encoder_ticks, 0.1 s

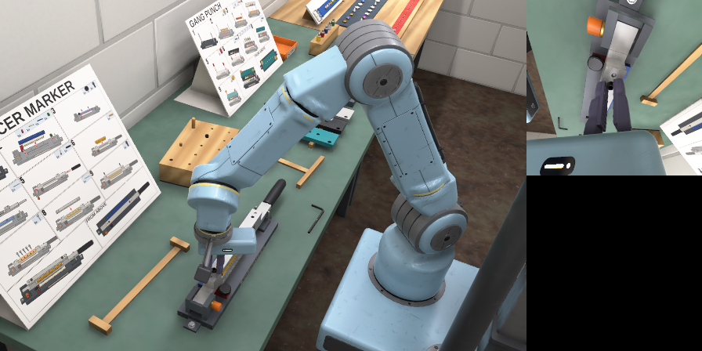R joints -45 26 -10 119 -4 41 78, 402 255 945, 0 0 -100, 86 52 0, 9. Torso joints 519. Base. Camera 85 862 1717, 28 -73 -62, -90 -42 9
1538,2341,1932,3407,2008,2515,2937,9,519,0,0,2048

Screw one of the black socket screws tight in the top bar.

1470,2348,1842,3408,2073,2524,3184,0,519,0,0,2048
